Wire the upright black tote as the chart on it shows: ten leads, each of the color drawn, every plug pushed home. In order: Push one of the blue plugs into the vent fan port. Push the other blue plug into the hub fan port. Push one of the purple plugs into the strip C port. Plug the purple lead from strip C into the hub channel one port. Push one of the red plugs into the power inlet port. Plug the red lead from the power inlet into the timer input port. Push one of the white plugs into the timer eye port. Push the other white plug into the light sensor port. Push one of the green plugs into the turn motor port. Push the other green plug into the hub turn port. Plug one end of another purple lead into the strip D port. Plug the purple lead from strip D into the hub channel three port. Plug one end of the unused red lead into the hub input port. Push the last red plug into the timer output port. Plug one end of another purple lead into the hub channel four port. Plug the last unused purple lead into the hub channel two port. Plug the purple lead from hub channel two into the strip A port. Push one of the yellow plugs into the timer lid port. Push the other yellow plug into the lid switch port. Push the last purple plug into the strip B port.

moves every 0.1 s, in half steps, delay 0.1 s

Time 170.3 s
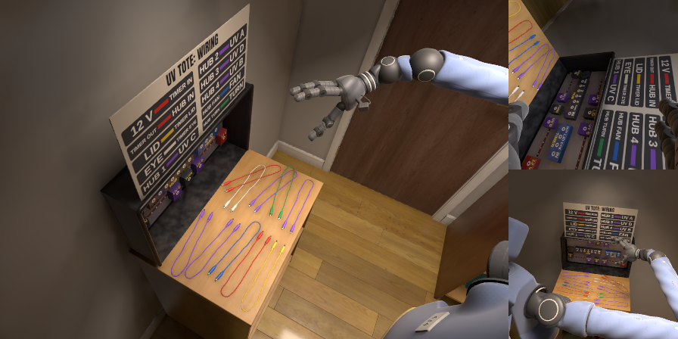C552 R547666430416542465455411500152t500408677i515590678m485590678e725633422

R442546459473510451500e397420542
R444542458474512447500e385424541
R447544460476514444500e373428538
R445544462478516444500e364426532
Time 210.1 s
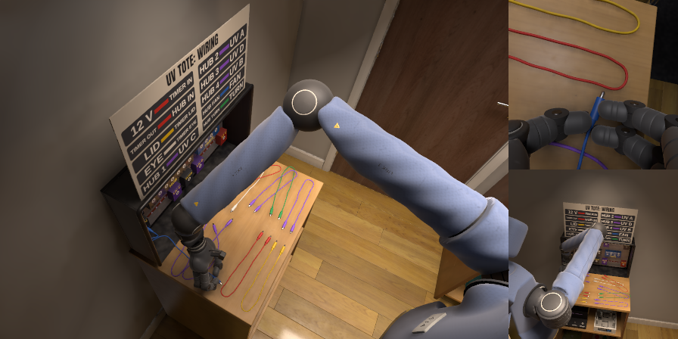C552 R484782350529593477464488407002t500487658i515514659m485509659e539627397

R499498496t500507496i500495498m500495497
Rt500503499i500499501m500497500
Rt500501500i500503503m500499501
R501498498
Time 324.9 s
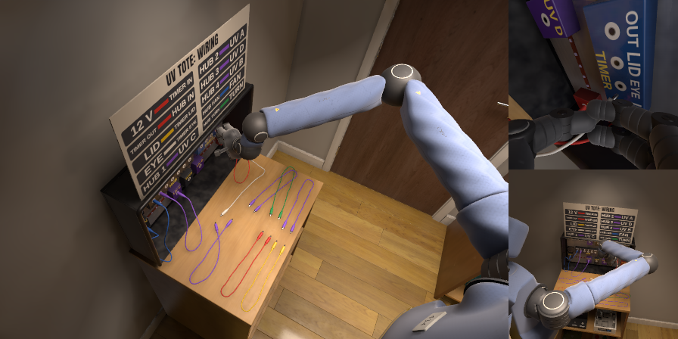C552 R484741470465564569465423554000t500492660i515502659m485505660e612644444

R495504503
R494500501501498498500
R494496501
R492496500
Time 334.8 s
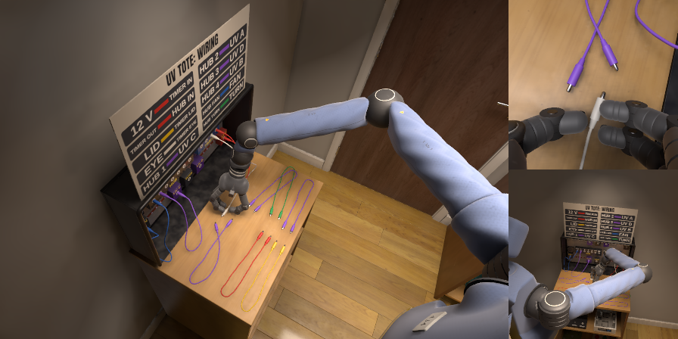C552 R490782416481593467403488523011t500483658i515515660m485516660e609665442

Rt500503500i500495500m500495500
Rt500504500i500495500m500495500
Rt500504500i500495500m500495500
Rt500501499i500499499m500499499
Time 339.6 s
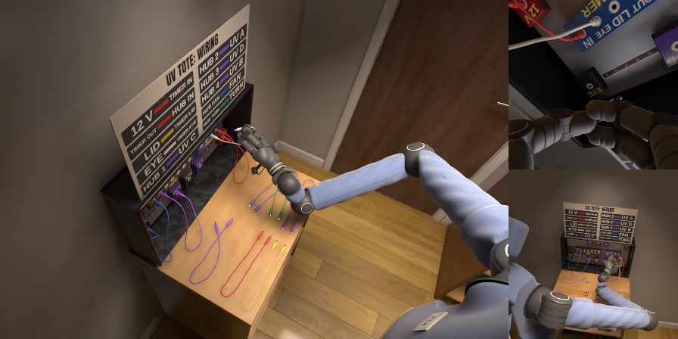C552 R504717467445482582443437448000t500491659i515502658m485505659e652715431

R480484542489538497500t500503498i500500501m500498499e400604428
R481488546488534495500e402612413
R476486562491526496500i500499500e418592419
R471486573495514497500e441564436
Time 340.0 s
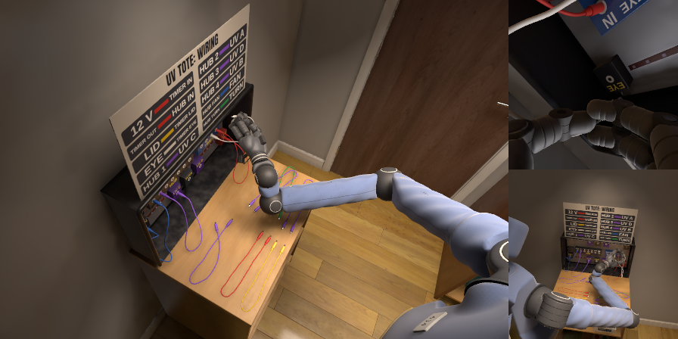C552 R501714478469490595429436470000t500491659i515503659m485504660e631735418

R477490565498506499500e465540457
R483494548e478528470
R491496521e490516484
hold
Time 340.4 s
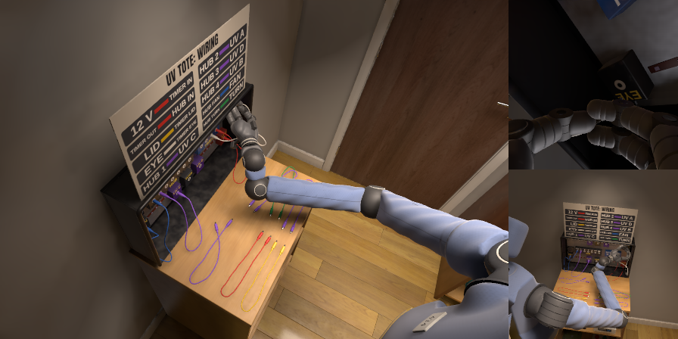C552 R497712492476494597426436477000t500491659i515503659m485505659e622745408

hold
hold
hold
hold
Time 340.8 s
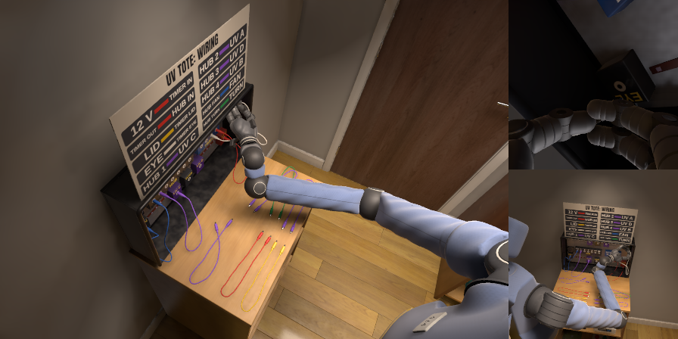C552 R496712493475493597426436477000t500491659i515503659m485504659e622746407

R500498498
R497498503501500496500
R495500505502500493500
R495500505502500493500
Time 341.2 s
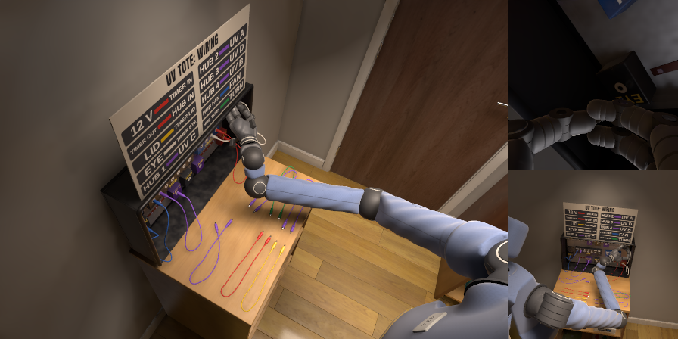C552 R496712493475493597426437477000t500491659i515503659m485504659e622745408

R495498503
R494494501
R492494500
R492496500
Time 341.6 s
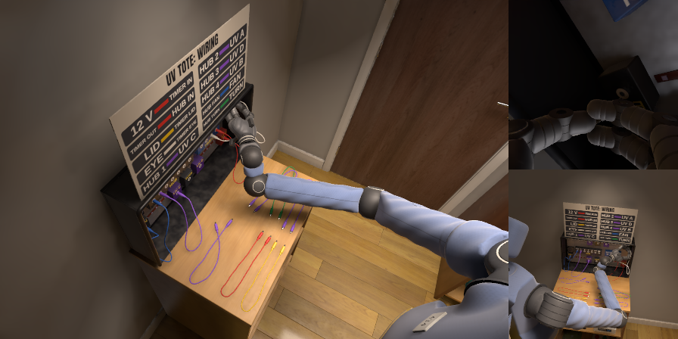C552 R495713495475493597424440476000t500491659i515503659m485504659e621745408

R494496500
R494496501
R492496502
R501496496
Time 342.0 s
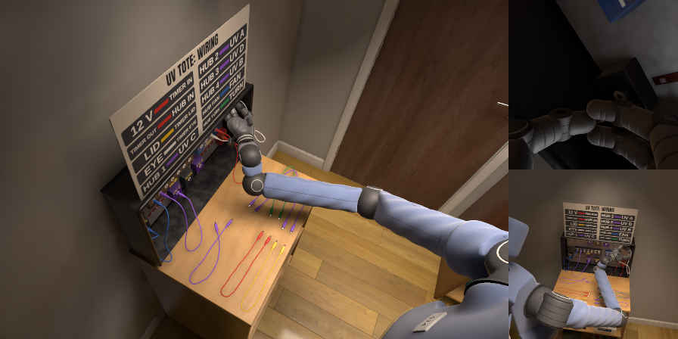C552 R493713496475493597424440476000t500491659i515502659m485504659e620745408

hold
hold
Rt500504497i500499499m500497499
Rt500505497i500498499
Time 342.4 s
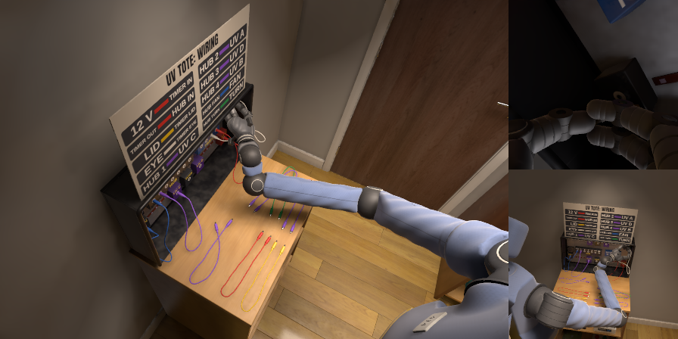C552 R493713496475493597424440476000t500490659i515502659m485504659e620745408

hold
R499496496
R492498494
R487500491
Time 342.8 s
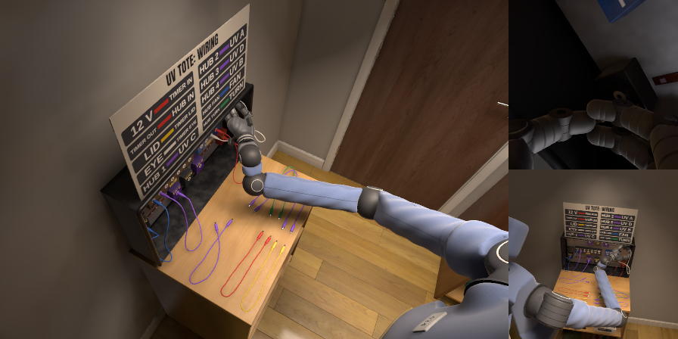C552 R493713496475493597424440476000t500491659i515502659m485504659e620745408

R487500489500502498500t500506496i500498499m500496498
R489500490t500507495i500497498m500496498
R492498492t500508495i500496498m500495498
Rt500509494i500496498m500495497
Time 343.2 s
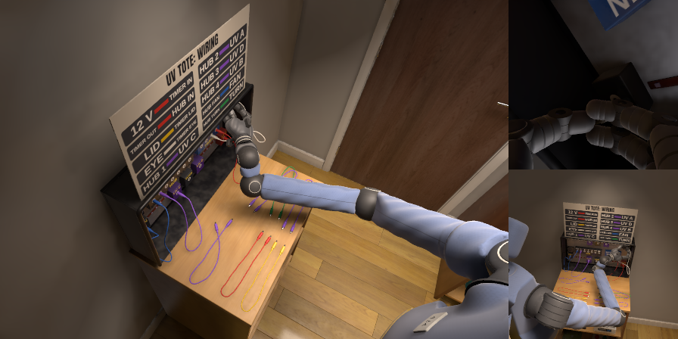C552 R492713494476494597423440477000t500490660i515502659m485503659e618745407

Ri500496498m500494497
Rt500510493i500496497m500494496
R499496496500500502500t500509494i500496498m500494497
R500496492499494504500t500507496i500498499m500496498
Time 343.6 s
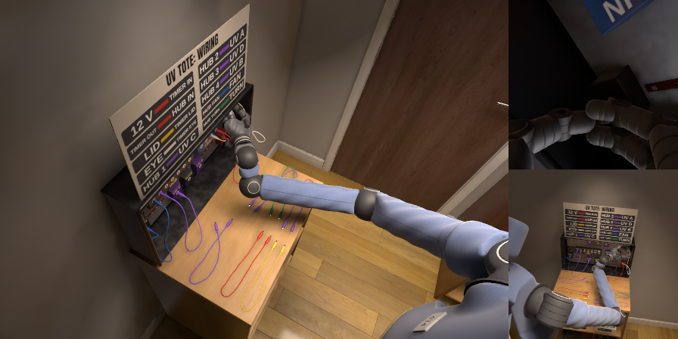C552 R491713494476494597423440477000t500490659i515501658m485504659e617745407

R501498487496488509500
R500500485495484514500t500505496i500499499m500497498
R499500486495482514500t500506496i500498499m500496498
R499500488495482514500
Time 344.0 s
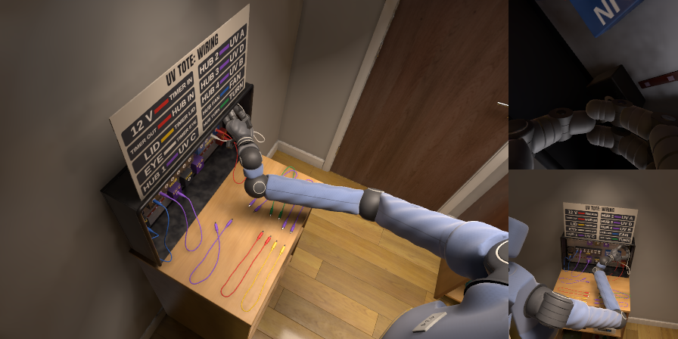C552 R491714493469494595429435473000t500491660i515502659m485504660e623746407

R497500488493480514500t500507496
R498500490493480514500t500507495i500497498m500495497e556496511
R498500490493482514500t500508495i500496498e552494510
R493496498496488509500m500494497e529496507
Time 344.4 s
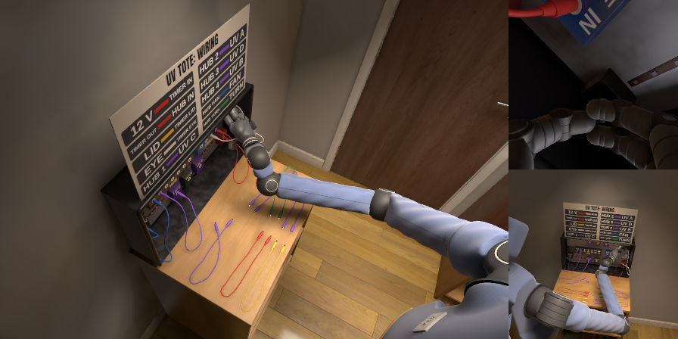C552 R490715491458495591440426468000t500491660i515502659m485504660e633747408

R488494501t500509494
R488494503t500508495
R492496502t500505496i500498499m500496498
R498496500
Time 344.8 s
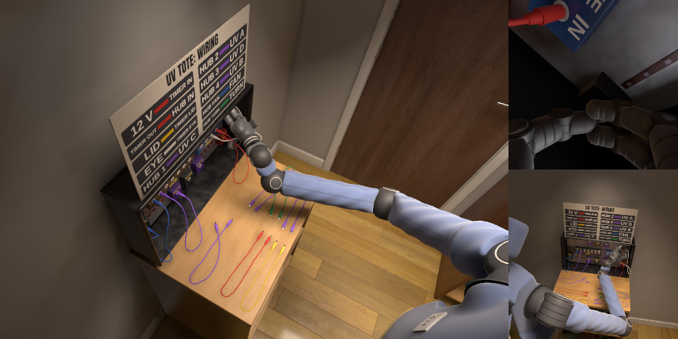C552 R488714491454495588445423467000t500491660i515502659m485504660e635746409

R500496498
Rt500507496i500497499m500495498
Rt500506496i500498499m500496498
Rt500507495i500497498m500495497
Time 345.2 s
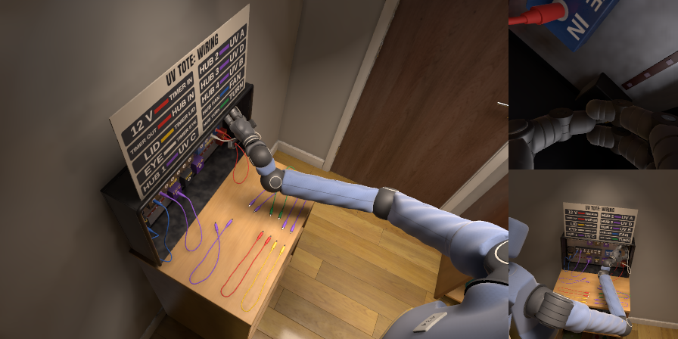C552 R488714492453495588445423467000t500491660i515502659m485504660e635746409

R506496492t500508495i500496498m500494497
R513496486
R514496490503504495500t500506496i500498499m500496498
R508496498506512490500
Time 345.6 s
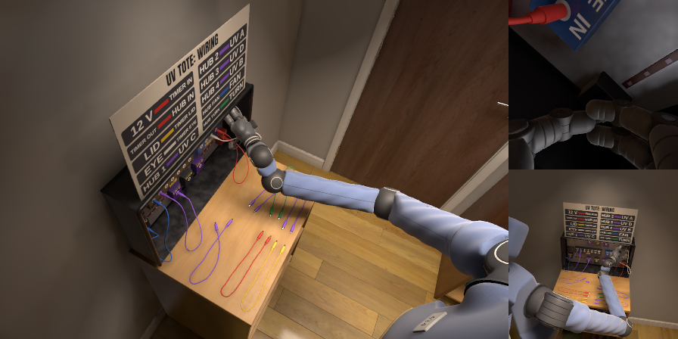C552 R489714491453495588445423467000t500491660i515502659m485504660e636747409

R502494501507518486500
R501494504507520486500m500495498
R501494504507520486500t500508495i500496498m500494497
R503494503507520486500t500509494
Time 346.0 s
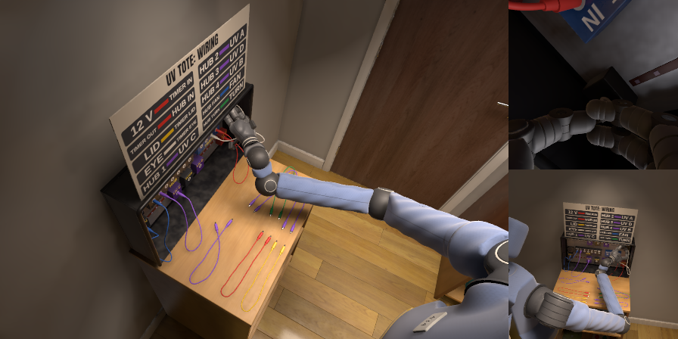C552 R491714492462495592435430469000t500491660i515502659m485504660e629746408

R501492506507518486500t500510493i500495497m500493496
R502492508505516486500t500511493i500494497m500492496
R500494506504512491500t500511492i500494496
R499492504
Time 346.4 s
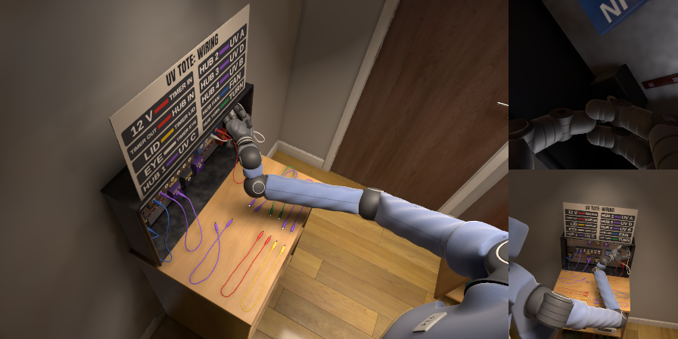C552 R492714494473494596425439475000t500491660i515501659m485504660e620746407

R504492501
R513494495e507496504
R519494493t500510493i500495497e514496507
R522490497t500508495i500497499m500494498
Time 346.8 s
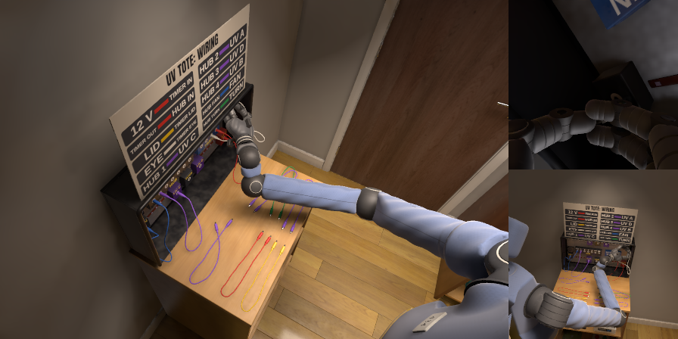C552 R493713494475493597423440476000t500491660i515501658m485504660e619745407

R516492500t500506496i500498499m500496498
hold
Ri500498499
hold
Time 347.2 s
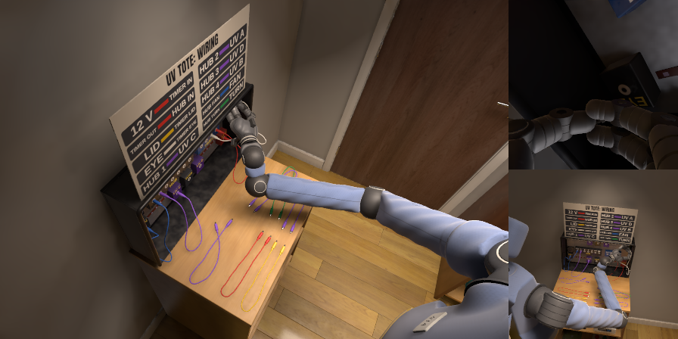C552 R496712494475494597423440476000t500491660i515502659m485504660e622745408

hold
R500498498
R496500499
R492502502
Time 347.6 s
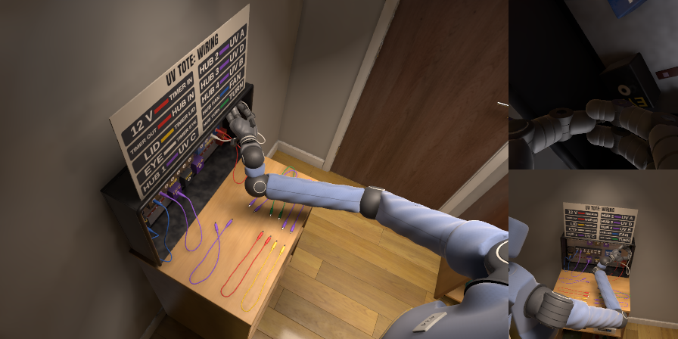C552 R496713495475493597423440477000t500491660i515502659m485504660e622745408

R490500502
R492498502
R492498500
R494496500
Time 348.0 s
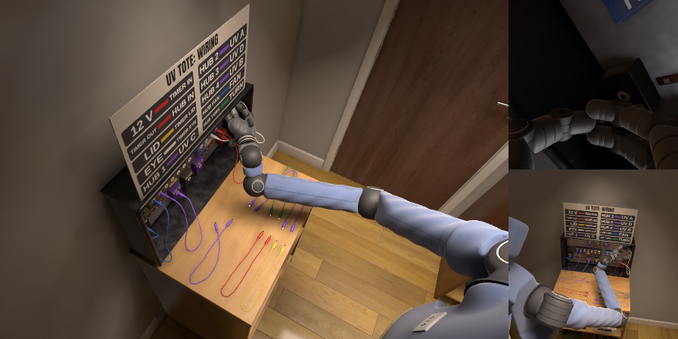C552 R494713495476493597423440477000t500491660i515502659m485504660e621745408

R494496500
R494496501
R492496502
R501496496t500508495i500497498m500495497
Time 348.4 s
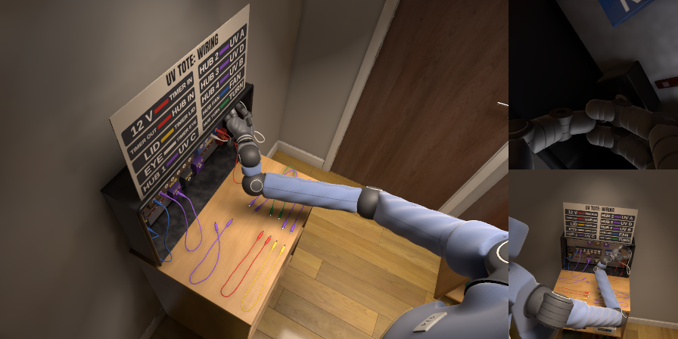C552 R493714496475493597423440477000t500491660i515501659m485504660e620745408

hold
hold
hold
hold
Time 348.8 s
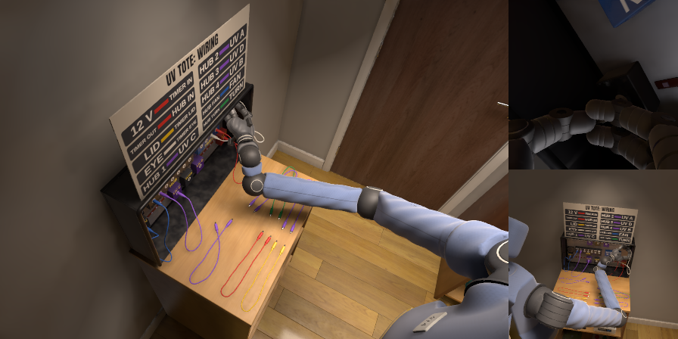C552 R493714496475493597423440476000t500491660i515501659m485504660e620745408

hold
R503496495t500509494i500496498m500494497
R505498495
R506504500t500507495i500497498m500495497
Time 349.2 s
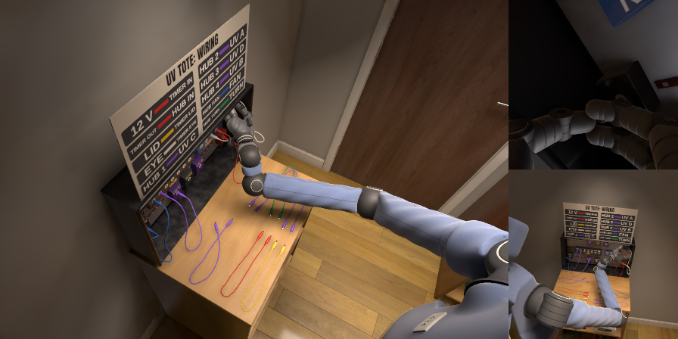C552 R493714496475493597423440476000t500491660i515501659m485504660e620745408

R505510505t500506496i500498499m500496498
R501508506
R494500501
R488494495
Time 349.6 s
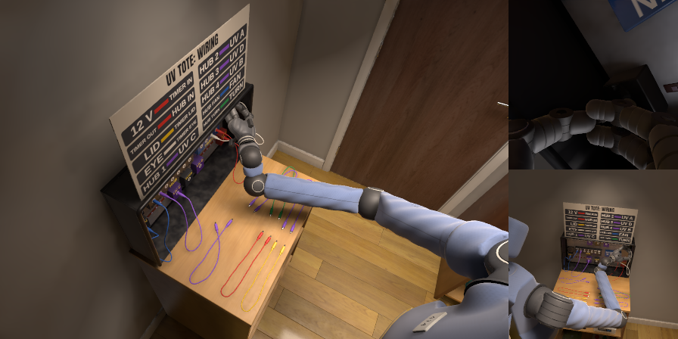C552 R494716497475493597423440477000t500491660i515502659m485504660e621745408

R484494487
R486494487t500507495i500497498m500495498
R488494486t500509494i500496498m500495497
Rt500510493i500496497
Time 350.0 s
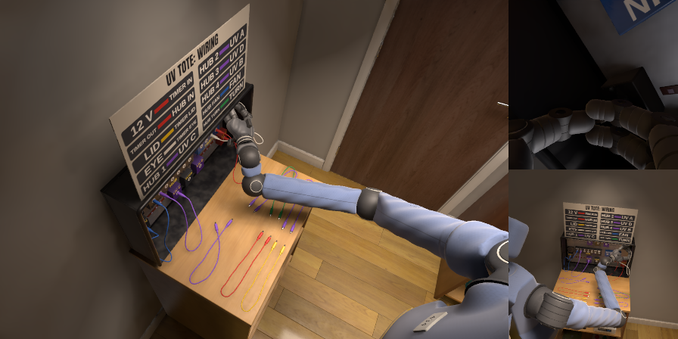C552 R493715497476493597423440477000t500490660i515501659m485503660e619745407

Rt500511493i500495497m500494496
Rt500512492i500495497m500493496
Rt500513491m500493495
R489494490
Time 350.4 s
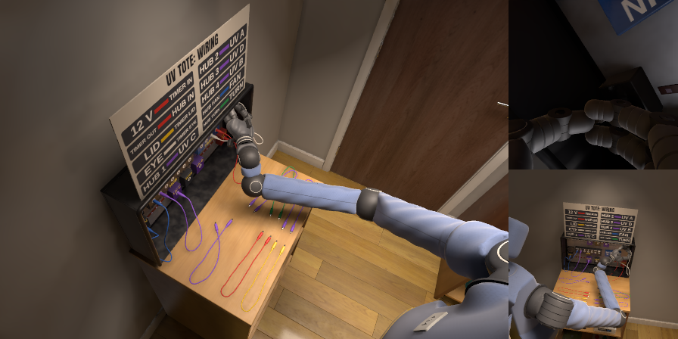C552 R493715496476493597423440477000t500489660i515500659m485502660e619746407

R491494482499494504500
R492492475496486509500
R492492475495482512500t500511493i500496498m500495497
R491494480495482514500t500509495i500498499m500496498e546500509
